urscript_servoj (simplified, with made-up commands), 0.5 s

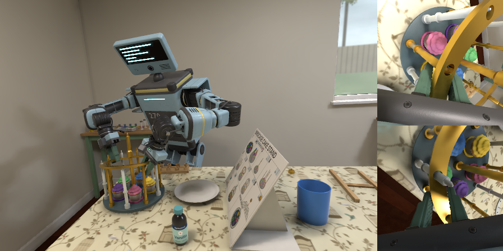R joints 101 15 -85 86 -97 69 -110, 518 53 153, 6 39 -92, -1 92 39, 26. L joints 92 58 -74 94 102 -67 -160, 536 266 150, 10 -50 -86, -18 -86 48, 23. Torso joints 434. Base. Camera 1071 851 470, -82 -55 -19, -54 84 -6
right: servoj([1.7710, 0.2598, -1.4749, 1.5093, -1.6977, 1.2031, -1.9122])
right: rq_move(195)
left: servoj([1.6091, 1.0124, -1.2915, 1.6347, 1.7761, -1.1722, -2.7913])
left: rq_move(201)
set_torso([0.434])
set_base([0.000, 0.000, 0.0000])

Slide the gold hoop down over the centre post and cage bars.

right: servoj([1.7879, 0.2675, -1.4946, 1.5521, -1.7559, 1.2016, -1.8599])
right: rq_move(254)
left: servoj([1.6117, 1.0327, -1.3140, 1.6517, 1.7736, -1.1095, -2.8222])
left: rq_move(255)
set_base([0.000, 0.000, 0.0001])
